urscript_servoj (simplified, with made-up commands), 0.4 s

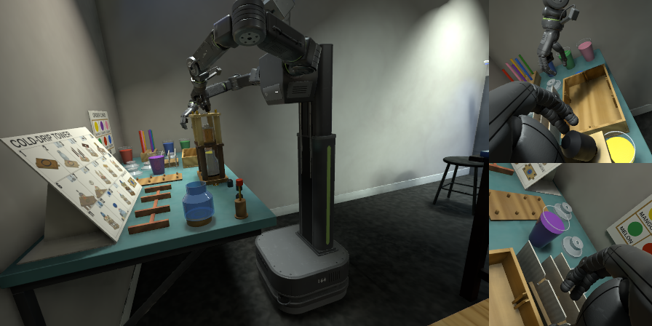R joints 107 80 -123 102 98 -37 -13, 504 -375 953, 0 0 -100, 87 49 0, 33, tips 13 17 104, 20 62 105, 6 62 105, -8 34 55, -18 33 50. L joints 105 32 -107 106 124 -39 -13, 432 -33 1054, -24 -14 -96, -26 96 -8, 43, tips 12 -11 104, 20 -67 105, 5 -67 105, -8 -34 56, -18 -33 50. Torso joints 742. Base. Camera 569 1002 1032, -27 -93 -24, -95 29 -7
right: servoj([1.8714, 1.3889, -2.1422, 1.7744, 1.7114, -0.6477, -0.2293])
right: rq_move(151)
right: set_thumb([0.013, 0.017, 0.104])
right: set_index([0.020, 0.062, 0.105])
right: set_middle([0.006, 0.062, 0.105])
right: set_ring([-0.008, 0.034, 0.055])
right: set_little([-0.018, 0.033, 0.050])
left: servoj([1.8348, 0.5643, -1.8617, 1.8519, 2.1703, -0.6835, -0.2194])
left: rq_move(118)
left: set_thumb([0.012, -0.011, 0.104])
left: set_index([0.020, -0.067, 0.105])
left: set_middle([0.005, -0.067, 0.105])
left: set_ring([-0.008, -0.034, 0.056])
left: set_little([-0.018, -0.033, 0.050])
set_torso([0.742])
set_base([0.000, 0.000, 0.0000])

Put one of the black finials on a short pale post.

right: set_thumb([0.013, 0.016, 0.105])
right: set_little([-0.018, 0.033, 0.049])
left: servoj([1.8355, 0.5636, -1.8609, 1.8497, 2.1734, -0.6888, -0.2177])
left: rq_move(149)
left: set_thumb([0.012, -0.017, 0.104])
left: set_index([0.020, -0.062, 0.105])
left: set_middle([0.005, -0.062, 0.105])
left: set_ring([-0.008, -0.034, 0.055])
left: set_little([-0.017, -0.033, 0.050])
set_base([0.000, 0.000, 0.0002])
